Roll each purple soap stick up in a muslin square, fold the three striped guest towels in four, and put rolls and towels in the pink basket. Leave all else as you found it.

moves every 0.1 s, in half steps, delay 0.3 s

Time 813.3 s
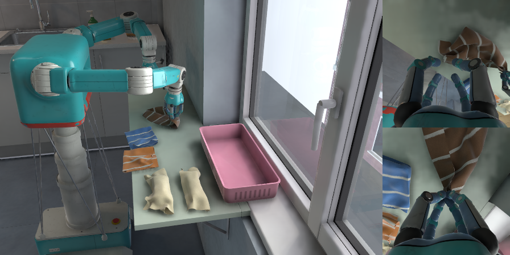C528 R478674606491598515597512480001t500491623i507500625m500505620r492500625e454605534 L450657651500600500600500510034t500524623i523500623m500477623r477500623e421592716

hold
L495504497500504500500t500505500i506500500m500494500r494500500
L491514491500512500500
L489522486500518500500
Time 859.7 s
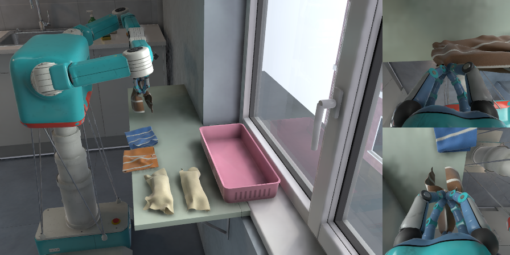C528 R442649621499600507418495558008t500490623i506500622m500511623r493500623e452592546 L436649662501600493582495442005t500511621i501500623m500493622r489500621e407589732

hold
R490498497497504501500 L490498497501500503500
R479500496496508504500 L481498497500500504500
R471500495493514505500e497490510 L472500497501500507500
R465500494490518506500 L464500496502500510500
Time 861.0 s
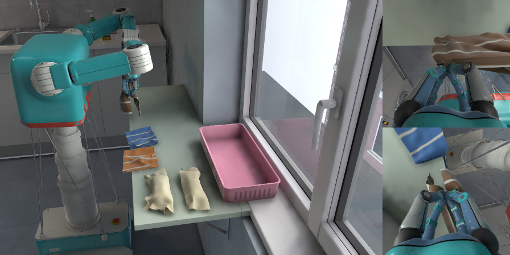C528 R427651619489599495436496577008t500490623i506500622m500511623r493500623e451591551 L421651659488599495581507442005t500511621i501500623m500493622r489500621e408589731

R470500492492514507500 L470500498503500508500
R481500493494508504500 L479500501501500507500
R492500494496504503500 L488500501
L495498502502500501500
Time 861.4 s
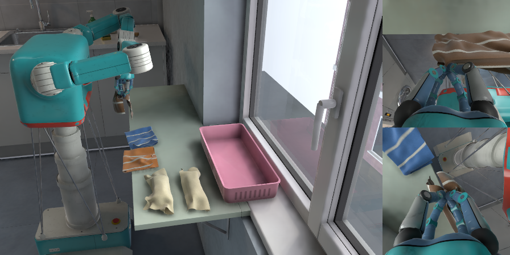C528 R420652617483598491447499585008t500489623i506500622m500511623r493500623e451591554 L413651658482598496581512442005t500511621i501500623m500493622r489500621e408589730

R500498496 L496498503
hold
hold
hold
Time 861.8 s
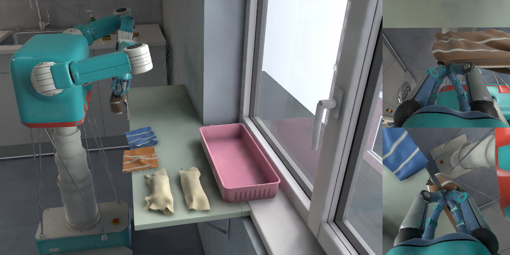C528 R418652617480598490450499586008t500489623i506500622m500511623r493500623e451592554 L411651658480598496580514442005t500511621i501500623m500493622r489500621e408589730

hold
hold
hold
hold
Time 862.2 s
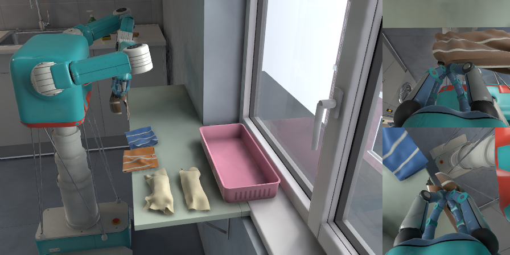C528 R418652617480598490450499586008t500489623i506500622m500511623r493500623e451592554 L411651657480598496580514442005t500511621i501500623m500493622r489500621e409589730

hold
hold
hold
hold
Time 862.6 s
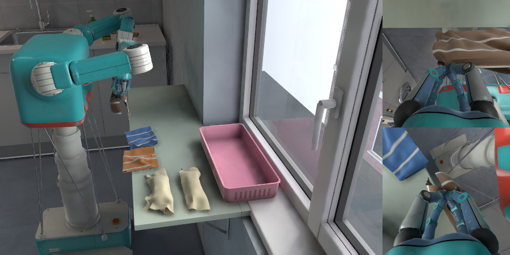C528 R418652617480598490450499586008t500489623i506500622m500511623r493500623e451592554 L411651657480598496580514442005t500511621i501500623m500493622r489500621e409589730

hold
hold
R493504496 L491502500501500503500
R485510495498500504500 L483508498500500504500
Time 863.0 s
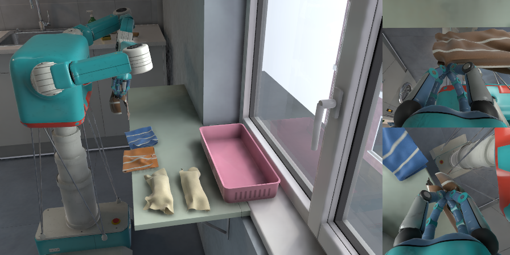C528 R418652617480598490450499586008t500489623i506500622m500511623r493500623e451592554 L411651657480598496580514442005t500511621i501500623m500493622r489500621e409589730

R479516494497500505500 L477514497499500506500
R476520495497500505500 L475520496501500507500
R481526497497500505500 L480526499
R488532496 L489530499501500503500
